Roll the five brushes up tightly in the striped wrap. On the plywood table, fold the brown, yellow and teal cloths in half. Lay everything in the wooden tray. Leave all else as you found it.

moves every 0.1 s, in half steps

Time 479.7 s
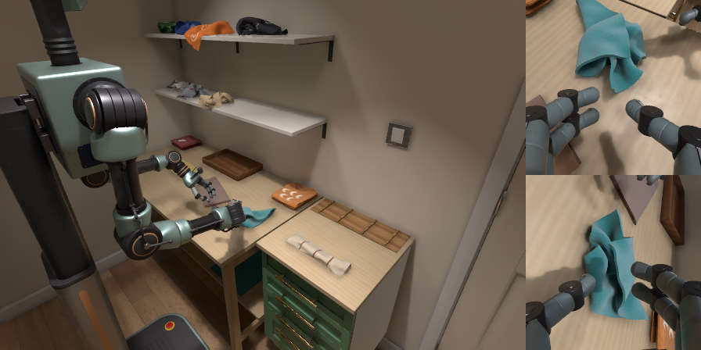C528 R466676495487559580525424560034t500474645i512525646m488525647e419619395 L436678529567572481472501404026t500521645i512478646m488479646e339620486

L538544488497492500500t500490497i500508498m500508498
L538542488t500499500i500501500m500501500
L533538489t500495499i500504499m500504499
L525524492501500501500t500505503i500498502m500498502
L513512496t500499500i500501500m500501500
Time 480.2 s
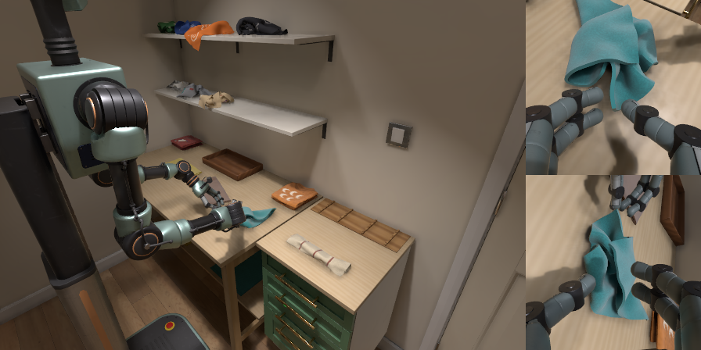C528 R466676495487559580525424560034t500474645i512525646m488525647e419619395 L445687527567572482474500403018t500517645i512482646m488482646e349619486

L503504497t500504501i500499501m500498501
hold
hold
hold
L504502499
L509506498
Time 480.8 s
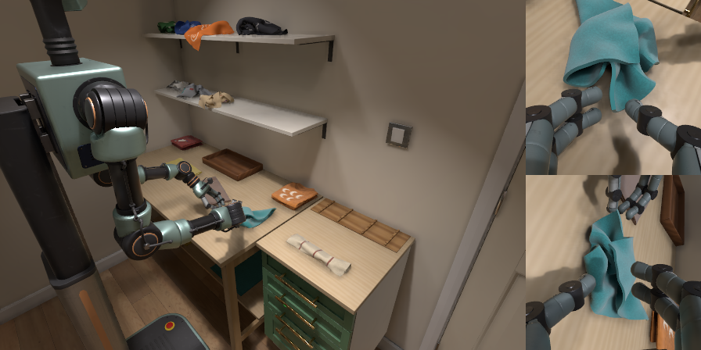C528 R466676495487559580525424560034t500474645i512525646m488525647e419619395 L445688527567572482475500403022t500520645i512481646m488481646e351619486

L510510496t500497499i500503499m500503499
L512514495t500498500i500503500m500503500
L513514494t500496499i500503499m500504499
L514514495t500489496i500508497m500509497
L510512496t500499500i500500501m500500501
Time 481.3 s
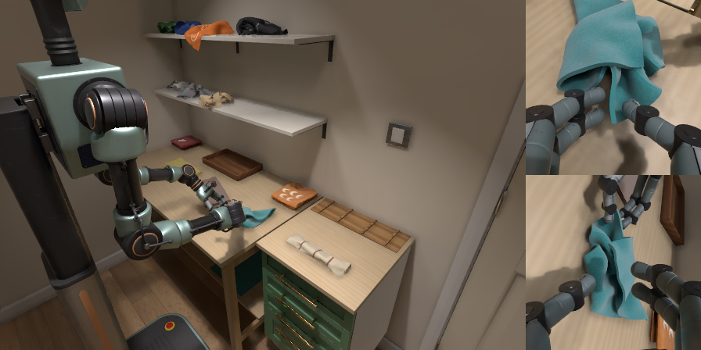C528 R466676495487559580525424560034t500474645i512525646m488525647e419619395 L449692526567572482475500403013t500515644i512485645m488486645e355619488

L507508496t500496499i500504499m500504499
L503504497t500503503i500499502m500499502
L501502499t500498500i500503499m500503499
Lt500489496i500509497m500510497
L499498499t500499500i500501500m500501500
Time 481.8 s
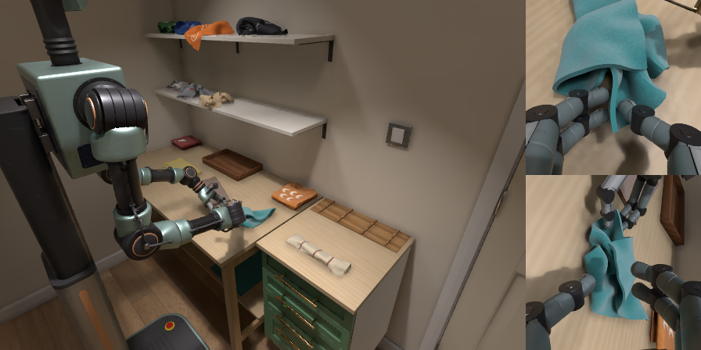C528 R466676495487559580525424560034t500474645i512525646m488525647e419619395 L451694526567572483475500403004t500511643i512489645m488490645e356618488

Lt500493498i500505499m500505499
Lt500504502i500497502m500497502
Lt500499500i500500501m500501500
Lt500497499i500503499m500503499
Lt500488495i500510496m500510496
Lt500480490i500516493m500516493
Lt500479488i500517492m500517492
Lt500479488m500517492
Li500517492
Lm500517492
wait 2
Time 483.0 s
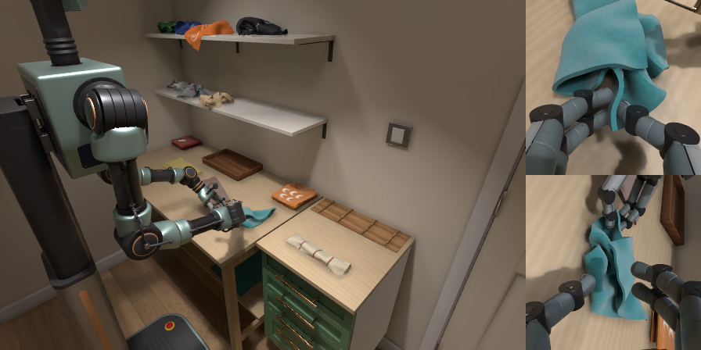C528 R466676495487559580525424560034t500474645i512525646m488525647e419619395 L450694525567572483475500403000t500508643i512492645m488493645e356618488

L499492499
L499484499
L499476499
L499472499
L499470499
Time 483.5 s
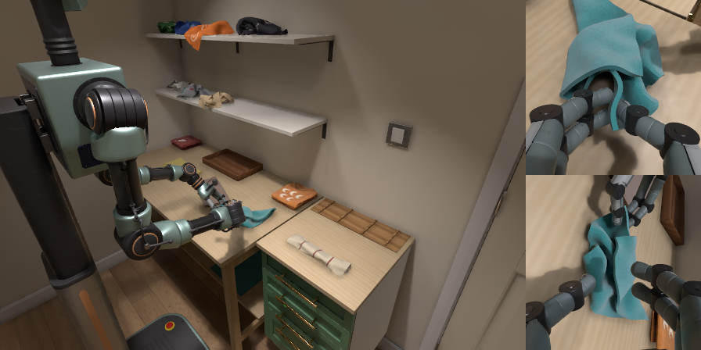C528 R466676495487559580525424560034t500474645i512525646m488525647e419619395 L450689525567572483475500403000t500508643i512492645m488493645e355619487

L499472499
L500476500
L500482500
hold
L499496499
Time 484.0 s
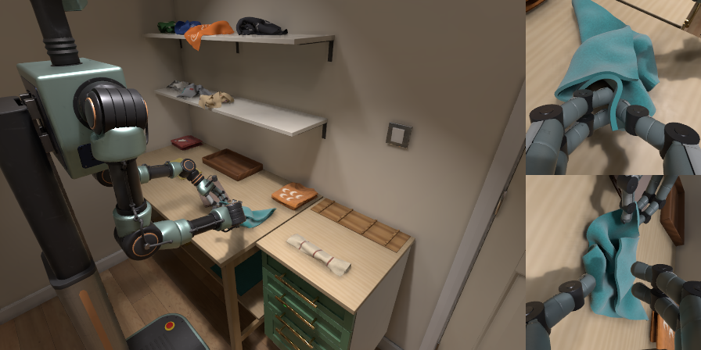C528 R466676495487559580525424560034t500474645i512525646m488525647e419619395 L451684525567572483475500403000t500508643i512492645m488493645e354619485

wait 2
L497492500
L497484500
L496476501
L497472500
L496470501
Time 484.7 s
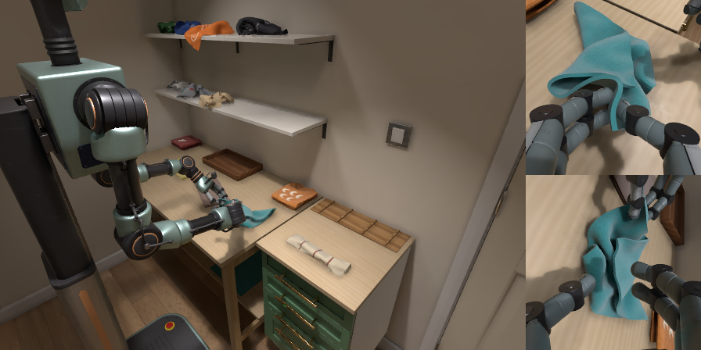C528 R466676495487559580525424560034t500474645i512525646m488525647e419619395 L450680526567572483475500403000t500508643i512492645m488493645e354619484

L497470500
L497470500
L499472501
L497476503
L497482500
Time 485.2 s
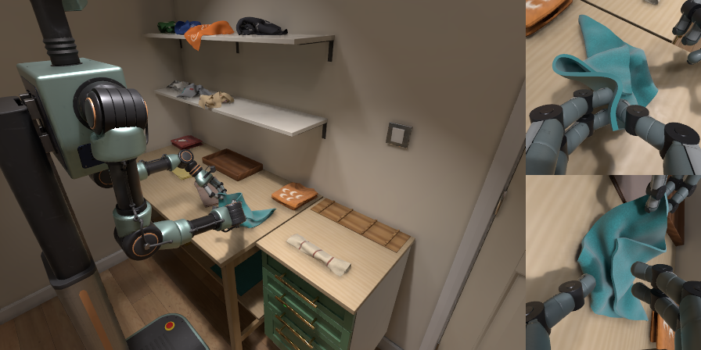C528 R466676495487559580525424560034t500474645i512525646m488525647e419619395 L450673526567572483475500403000t500508643i512492645m488493645e353619483

hold
L499496499
hold
hold
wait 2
R499496499500500503500 L497494500
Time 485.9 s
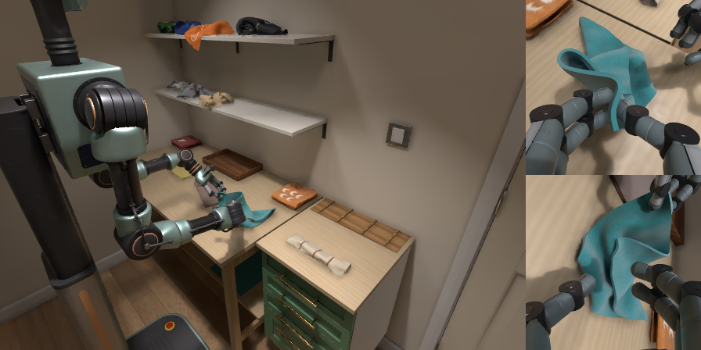C528 R466676495487559580525424560034t500474645i512525646m488525647e419619395 L450672526567572483475500403000t500508643i512492645m488493645e353619483

R499494499500502506500t500499500i500501500 L497490500
R501490499501504510500 L496482501497498500500
R502488496502506514500t500499500m500501500 L494474500497496500500
R503484495503508521500i500501500 L493464501497496500500
R503480495503508527500t500499500i500501500m500502500 L492456500496496501500
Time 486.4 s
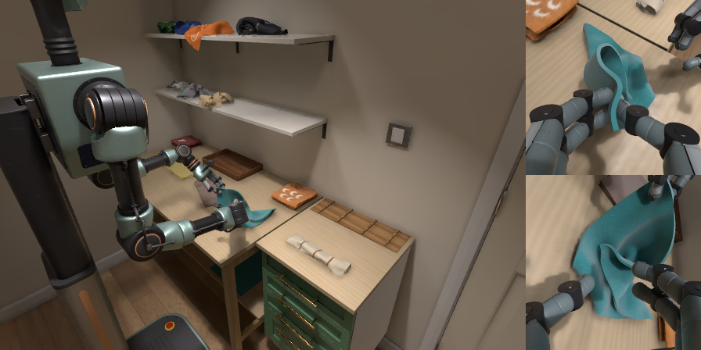C528 R467673494483555581539428557036t500473645i512526646m488526647e421620394 L448665527567572483477498403000t500507643i512492645m488493645e352619482

R503478495503508530500m500501500 L490450501496494501500
R503478495501508531500t500498500i500502500m500501500 L490450501494494500500
R503478495500508530500t500499500m500501500 L492450500494494500500
R503478497500508530500t500498500m500502500 L490446501494494500500
R503478497501506528500t500499500 L490444501494494500500
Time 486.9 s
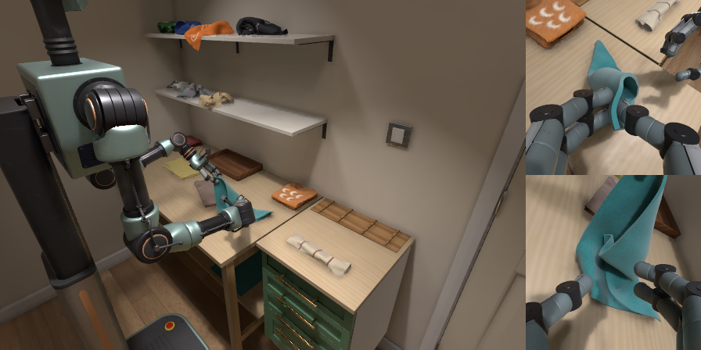C528 R468667493474549583562442553040t500471645i512528646m488528647e426619392 L446651527568571483483493402000t500507643i512492645m488493645e350619481

R502478496501504528500t500498500i500502500 L490444498494494500500
R500478497500504530500t500499500m500501500 L490442498494492500500
R500480497498502528500t500499500m500501500 L490442498494492500500
R500482500499500525500t500499500m500501500 L490442498494492500500
R499482501499500525500t500498500i500501500m500502500 L490442495493492498500
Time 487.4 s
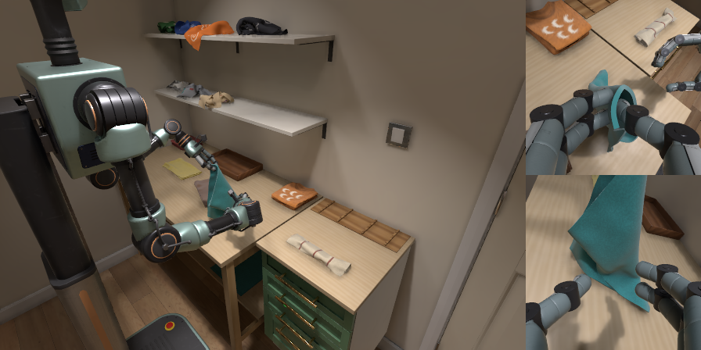C528 R468662493464542584576461552043t500469645i512529646m488529647e432619392 L444636527569570485491488401000t500507643i512492645m488493645e351619481

R499482501499500525500 L490442495493492498500
R499482499497500524500i500502500m500502500 L490442495492492500500
R499482499497498524500t500499500 L490442495492490500500
R497482500497498524500t500498500i500502500m500502500 L489442494493490498500
R497484503496498522500 L489444494494490500500
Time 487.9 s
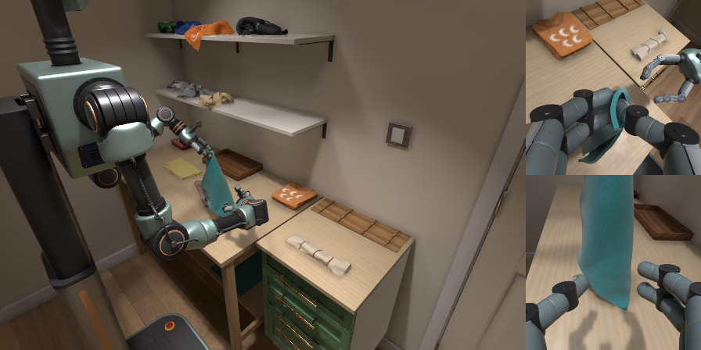C528 R468657493455535582582481553047t500467645i512531646m488532647e436619393 L441621526572569486499481402000t500507643i512492645m488493645e352619482

R497484503496496520500i500502500 L489444494492490500500
R497486503496496517500 L492452494493492498500
R499490501498496513500 L493462495496494498500
R497494500498498510500 L495474497497496500500
R497494500500498506500 L495484497
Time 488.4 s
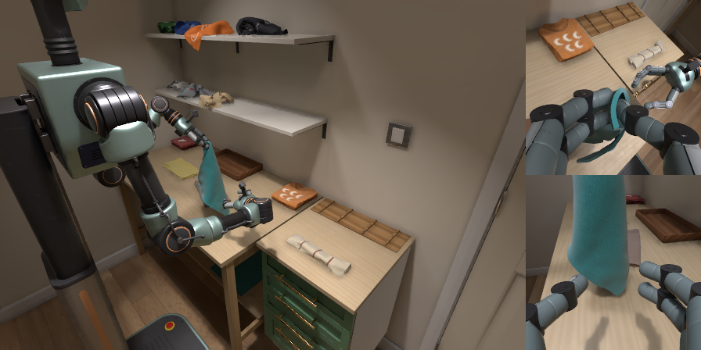C528 R468655494448531580583494556049t500466645i512533646m488532647e440618396 L440611525573568488505477403000t500507643i512492645m488493645e356618483

L496492498
R497498500500500500500
hold
hold
R499498499
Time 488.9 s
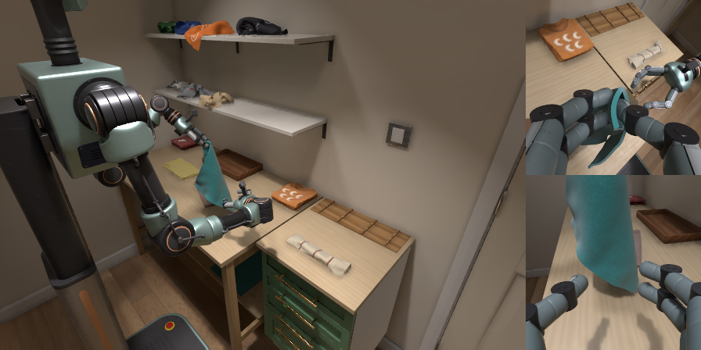C528 R467655494448530580582494556049t500466645i512533646m488532647e440618396 L440610525573568488505477403000t500507643i512492645m488493645e356618484

hold
hold
hold
hold
hold
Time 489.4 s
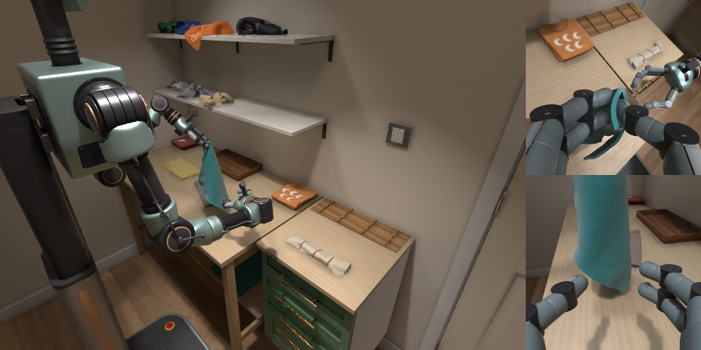C528 R468655494448530580582494556049t500466645i512533646m488532647e440618396 L440610525573568488505477403000t500507643i512492645m488493645e356618484

hold
hold
hold
hold
hold
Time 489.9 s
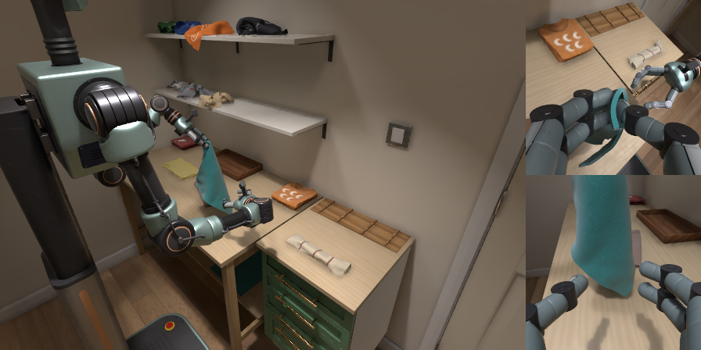C528 R468655494448530580582494556049t500466645i512533646m488532647e440618396 L440610525573568488505477403000t500507643i512492645m488493645e356618484

hold
hold
hold
hold
hold
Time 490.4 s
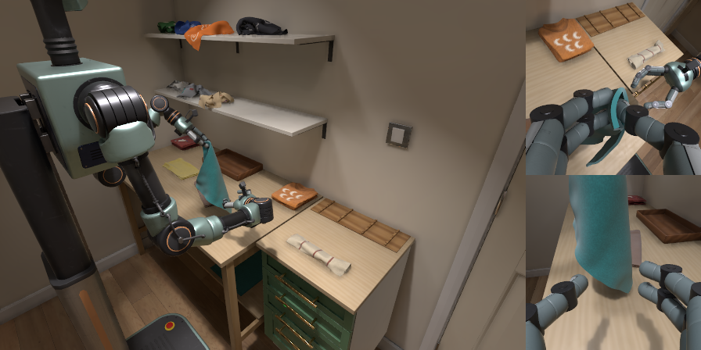C528 R468655494448530580582494556049t500466645i512533646m488532647e440618396 L440610525573568488505477403000t500507643i512492645m488493645e356618484

hold
hold
hold
hold
hold
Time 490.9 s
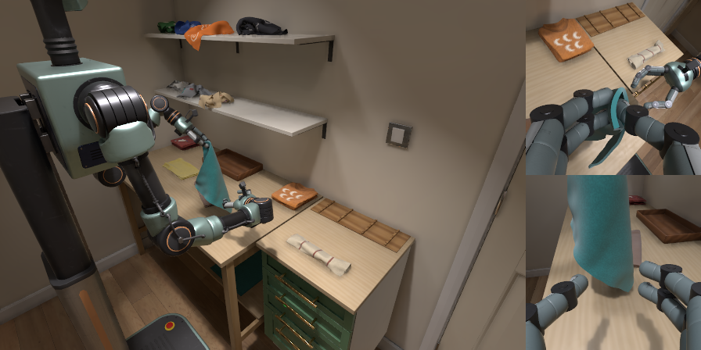C528 R468655494448530580582494556049t500466645i512533646m488532647e440618396 L440610525573568488505477403000t500507643i512492645m488493645e356618484

hold
hold
hold
hold
hold
